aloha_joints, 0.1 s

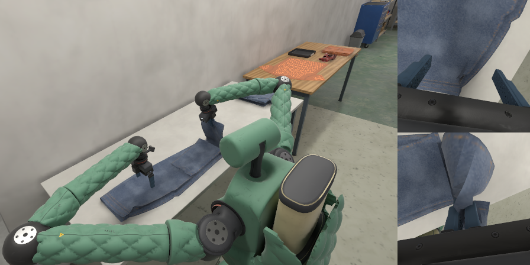R joints 132 62 -111 130 -75 109 -117, 543 -339 198, 0 -35 -94, 0 -94 35, 6. L joints 117 54 -101 132 108 -88 -14, 545 181 129, 0 1 -100, -100 0 0, 104. Torso joints 449. Base. Camera -236 599 955, 57 -60 -56, -74 -67 -5
[2.041, 0.940, -1.765, 2.306, 1.889, -1.534, -0.239, 0.95, 2.299, 1.075, -1.945, 2.273, -1.303, 1.900, -2.036, 0.05, 0.449, 0.000, 0.000, 0.000]

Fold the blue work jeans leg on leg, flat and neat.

[2.040, 0.940, -1.765, 2.307, 1.888, -1.533, -0.239, 0.95, 2.336, 0.991, -2.013, 2.283, -1.287, 1.857, -1.978, 0.03, 0.449, 0.000, 0.000, 0.000]
